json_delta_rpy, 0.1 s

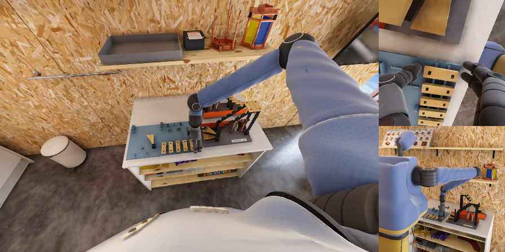R 604 -120 33, -2 0 -100, -99 -12 2, 96, tips 0 -60 177, 15 59 178, -15 59 178. Head -9 52. Camera 133 -16 842, 61 -9 -79, -15 -99 0

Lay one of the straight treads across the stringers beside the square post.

{"arm": {"grip": 0.64}}
